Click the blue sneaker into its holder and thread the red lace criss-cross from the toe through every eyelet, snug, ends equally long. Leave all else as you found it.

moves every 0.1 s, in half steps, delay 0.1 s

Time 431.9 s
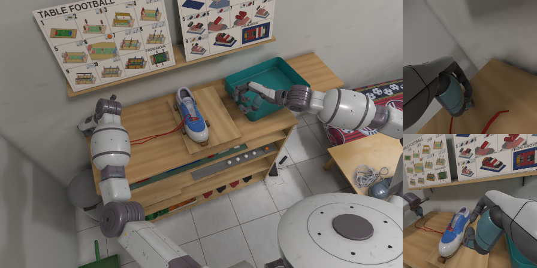C557 R536712425429568482457478587007t524539633i526578635m509554593e693685371 L371758414495600500600505508000t524451633i528435635m509445579e432719305

R509484512489472490500e478522515 L499474504
R510482512487468489500e464528523 L500468506
R511482510486466491500 L501468504
R508488507491478495500 L499480502
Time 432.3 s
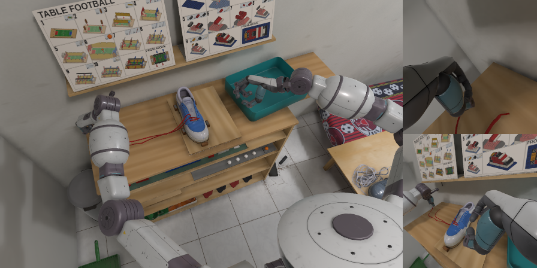C557 R539708427440571463439489578007t524539633i526578635m509554593e688687375 L371753414495600500600505508000t524451633i528435635m509445579e432717306

hold
R501498498
hold
hold
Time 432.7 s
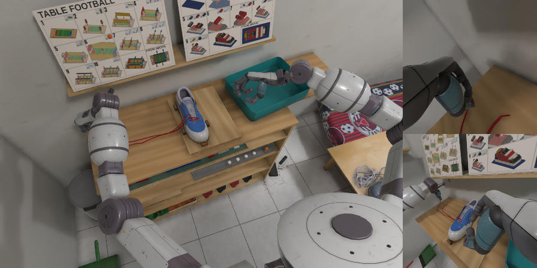C557 R540706428446570454431493572007t524539633i526578635m509554593e685689377 L370750415495600500600505508000t524451633i528435635m509445579e432716307

hold
R499502502
hold
hold
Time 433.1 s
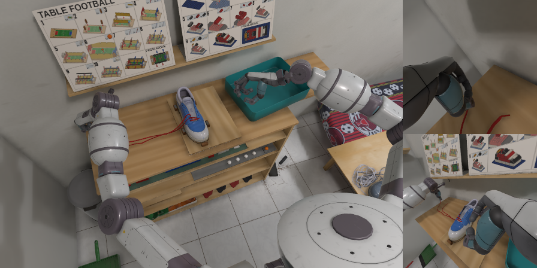C557 R540707428446570454431493572007t524539633i526578635m509554593e685689377 L370750415495600500600505508000t524451633i528435635m509445579e432716307

L503496497502502501500
L512478479510514497500
L522458457519526494500
L526444439528534493500
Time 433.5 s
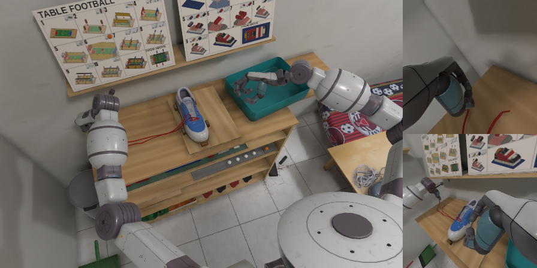C557 R540707428445570454431493572007t524539633i526578635m509554593e685689377 L372747412496600504600504501000t524451633i528435635m509445579e430718303

L532432429532540493500e438530352
L538422422538546490500
L548414426540550489500
R500498500497498501500 L555412435539550486500
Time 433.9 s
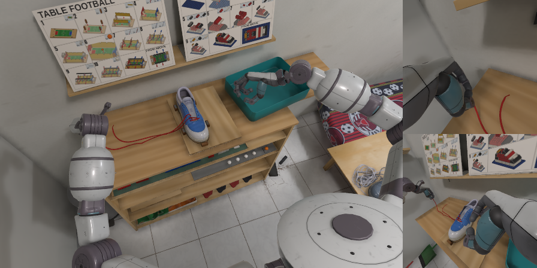C557 R540707428445570454431493572007t524539633i526578635m509554593e685689377 L380732399505596529596504473000t524451633i528435635m509445579e417724273

R498480499483498513500 L567408456534544482500
R497462501467498526500 L577406475528536476500e487492447
R499452504460498535500 L589406494525532473500e494494481
R499450502457498538500 L592404503525532473500e499498502
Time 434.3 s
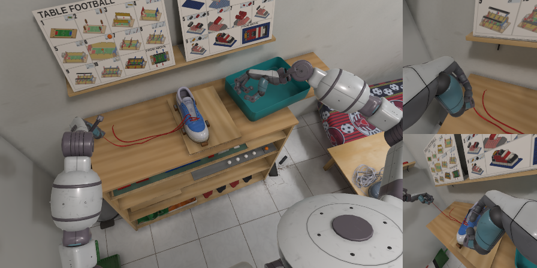C557 R539700427438556444431496572007t524539633i526578635m509554593e685692377 L396712391526585545585502447000t524451633i528435635m509445579e412725253

R494452500457496538500 L597404509525532473500
R489454500457496538500 L595402507525530473500
R483458500461498537500e475570498 L597404509522530474500
R478462501466502535500e468586495 L598408512522530474500
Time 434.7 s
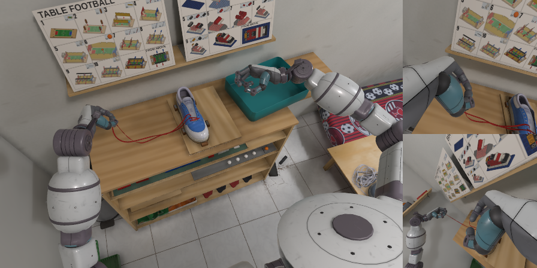C557 R537689427430519432430499572007t524539633i526578635m509554593e682701377 L416692392550570550572499430000t524451633i528435635m509445579e413726255

R472466501473504535500e460594494 L598414516524530475500
R468470501477504534500e449594494 L601424519521526476500
R461472503480504533500e439594493 L602436524516520478500
R458472504482506534500e429596490 L602446528511514483500
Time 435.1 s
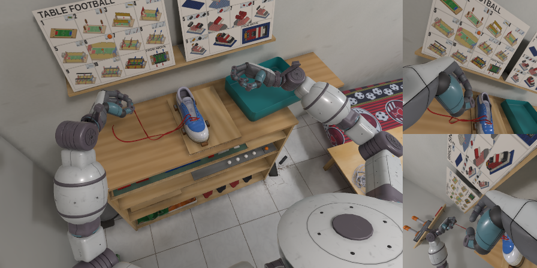C557 R531680427427490432432496573007t524539633i526578635m509554593e675719376 L438674396570553548557500418000t524451633i528435635m509445579e417728265

R456474503482506534500e422598487 L603456533508510484500
R457474502480506533500e413598482 L602460535509510486500
R457476502480506533500e404598476 L604464537509510486500
R458474500480504533500e396596471 L602464536507510486500
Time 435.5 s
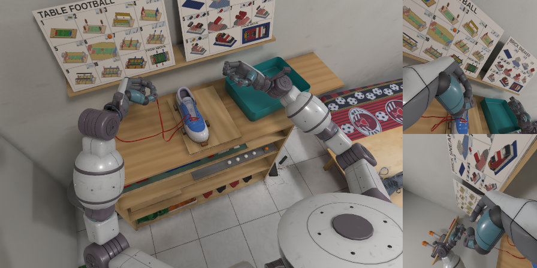C557 R522674428430465438437491577007t524539633i526578635m509554593e659738373 L460664402578542545550499413000t524451633i528435635m509445579e422730279

R456478493480504533500e388592464 L602466535507508486500
R455480488478502532500e382588456 L602464535507508486500
R458484481478498532500e377584447 L604464535509508486500
R458486476478496532500e371578439 L604464535509510486500
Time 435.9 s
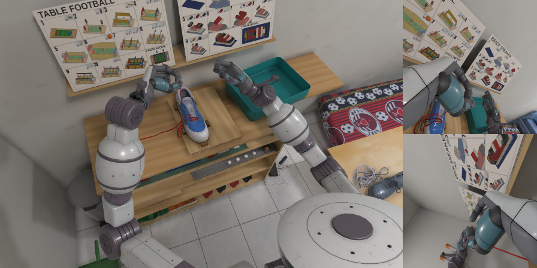C557 R514668427439442446441488580007t524539633i526578635m509554593e637756367 L482656410585532542544499410000t524451633i528435635m509445579e430731293

R458488474476496532500e369570432 L604466537507510486500
R461488473477496528500e382556432 L597466533507508486500
R475492480485498518500e425532454 L561478520505504491500
Re470510483 L523492506
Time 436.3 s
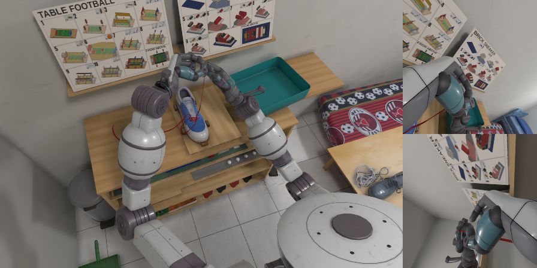C557 R506665422455423455441488580007t524539633i526578635m509554593e611770354 L503649417590522537538500408000t524451633i528435635m509445579e441732307

R500500500499500502500
hold
hold
hold
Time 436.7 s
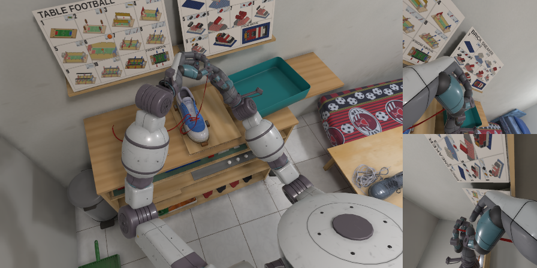C557 R506664422456422456441488580007t524539633i526578635m509554593e607772351 L504648417590521537538500408000t524451633i528435635m509445579e443732309

hold
R501498498
hold
hold
